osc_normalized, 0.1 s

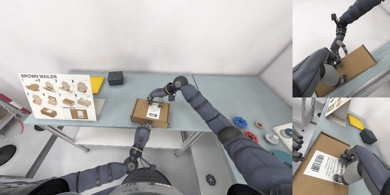R 524 -44 941, -10 7 -99, 35 94 3, 39, tips 15 19 126, 21 73 126, 4 73 125, -13 73 122, -27 75 110. L 399 -17 892, 82 -32 -47, -44 17 -88, 13, tips 15 -27 124, 15 -65 125, 7 -44 74, -10 -40 66, -21 -40 59. Base. Head 1 49. Camera 127 2 1468, 66 2 -76, 2 -100 0

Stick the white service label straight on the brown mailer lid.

[-0.049, 0.008, -0.001, 0.000, 0.000, 0.000, 0.27, 0.001, 0.009, -0.001, 0.000, 0.000, 0.000, 0.000, 0.000, 0.000, 0.000, 0.000, 0.000, 0.000, 0.000, 0.000, 0.000, 0.000, 0.000, 0.000, 0.000, 0.000, 0.70, 0.000, 0.000, 0.000, 0.000, 0.000, 0.000, 0.000, 0.000, 0.000, 0.000, 0.000, 0.000, 0.000, 0.000, 0.000, 0.000, 0.000, 0.000, 0.000, 0.000]
